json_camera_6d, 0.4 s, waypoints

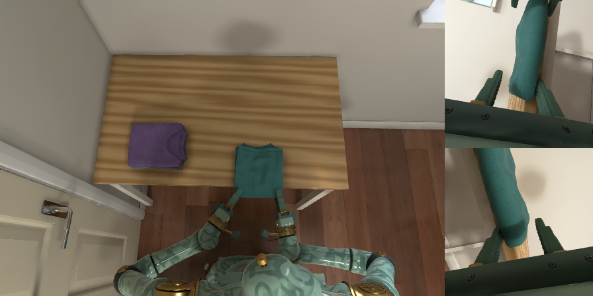R 207 173 1197, -17 -93 32, -3 -32 -95, 53. L 65 169 1203, 60 -76 24, 2 31 95, 53. Base. Camera 2015, -3 -31 -95
{"right": {"position": [0.207, 0.173, 1.197], "rotation": [-0.985, 0.171, -0.027, -0.029, -0.318, -0.948], "gripper": 0.053}, "left": {"position": [0.065, 0.169, 1.203], "rotation": [0.799, 0.566, -0.201, 0.017, 0.313, 0.949], "gripper": 0.053}, "base": [0.000, 0.000, 0.000]}

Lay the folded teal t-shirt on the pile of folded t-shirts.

{"right": {"position": [0.207, 0.177, 1.187], "rotation": [-0.985, 0.169, -0.028, -0.028, -0.318, -0.948], "gripper": 0.048}, "left": {"position": [0.064, 0.172, 1.194], "rotation": [0.799, 0.567, -0.201, 0.017, 0.313, 0.950], "gripper": 0.048}, "base": [0.000, 0.000, 0.000]}
